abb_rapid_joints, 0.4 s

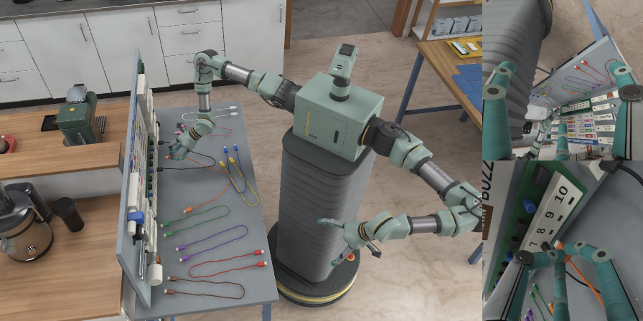R joints -27 102 -39 114 -2 -57 -16, 333 -643 117, 60 -47 -64, -49 42 -77, 5, tips 0 -4 140, 14 3 144, -13 3 144. L joints 95 71 -96 122 -88 77 52, 383 230 286, -2 -53 -85, 88 39 -27, 142, tips 0 82 147, 71 -41 147, -71 -41 147. Torso joints 481. Base. Camera 1120 437 1491, -51 -43 -74, -61 79 -4
T_ROB_R: MoveAbsJ [-27.4,102.1,-39.2,113.5,-2.3,-57.4,-16.2], vmax, fine, tool0;
T_ROB_R: g_MoveTo 5.3;
T_ROB_R: Set_thumb [0.0,-4.1,140.1];
T_ROB_R: Set_index [13.8,3.0,144.2];
T_ROB_R: Set_middle [-13.4,2.7,144.5];
T_ROB_L: MoveAbsJ [95.0,71.0,-95.9,122.1,-88.0,76.5,51.9], vmax, fine, tool0;
T_ROB_L: g_MoveTo 142.1;
T_ROB_L: Set_thumb [0.0,82.0,146.6];
T_ROB_L: Set_index [71.1,-41.0,146.5];
T_ROB_L: Set_middle [-71.1,-41.0,146.5];
Set_torso [480.8];
Set_base [0.0,0.0,0.0];

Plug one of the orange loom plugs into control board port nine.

T_ROB_R: MoveAbsJ [-28.6,94.8,-32.7,105.2,2.2,-55.7,-23.9], vmax, fine, tool0;
T_ROB_R: g_MoveTo 15.6;
T_ROB_R: Set_thumb [0.0,3.9,135.1];
T_ROB_R: Set_index [-20.2,-7.0,118.2];
T_ROB_R: Set_middle [20.5,-7.4,118.5];
T_ROB_L: MoveAbsJ [95.0,71.1,-95.9,122.1,-88.0,76.5,51.8], vmax, fine, tool0;
Set_base [-0.1,0.0,0.0];
